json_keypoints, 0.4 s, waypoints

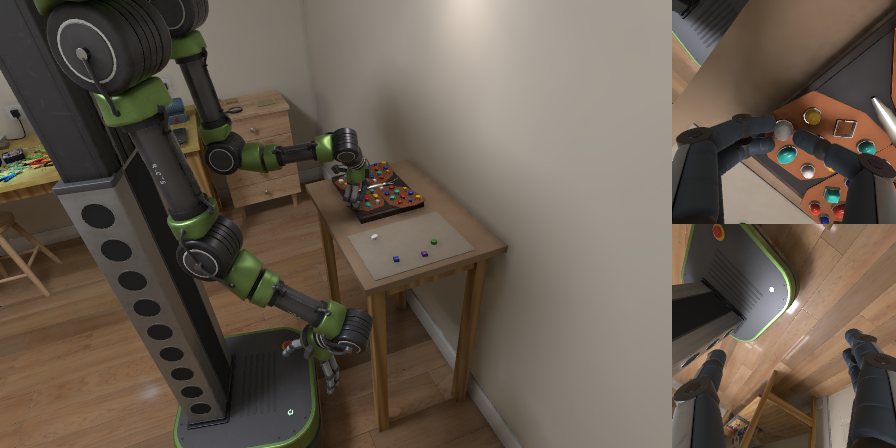R 257 -248 631, -29 8 -95, 73 -63 -28, 126, tips 0 -75 146, 12 74 147, -12 74 147. L 471 198 812, -5 -6 -100, 58 81 -8, 16, tips 0 17 129, 12 -16 131, -12 -16 130. Base. Camera 329 -868 1505, 5 81 -58, 99 -12 -9
{"right": {"points": [291.9, -257.7, 745.7, 203.7, -202.0, 651.6, 310.1, -293.5, 611.1], "thumb": [0.0, -74.8, 145.6], "index": [11.5, 73.6, 146.7], "middle": [-11.5, 73.6, 146.7]}, "left": {"points": [477.0, 205.1, 931.8, 481.9, 212.2, 810.7, 460.9, 183.2, 813.5], "thumb": [0.0, 17.1, 128.6], "index": [11.5, -16.2, 130.8], "middle": [-11.5, -15.7, 130.1]}, "base": [0.0, 0.0, 0.000]}

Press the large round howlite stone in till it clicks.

{"right": {"points": [291.9, -257.9, 745.6, 203.7, -202.2, 651.5, 310.1, -293.7, 611.0]}, "left": {"points": [471.3, 198.4, 947.0, 470.0, 196.9, 825.5, 448.3, 166.8, 832.0], "thumb": [0.0, 17.1, 129.6], "index": [11.5, -16.4, 130.4], "middle": [-11.5, -16.3, 130.0]}, "base": [0.0, -0.1, 0.000]}
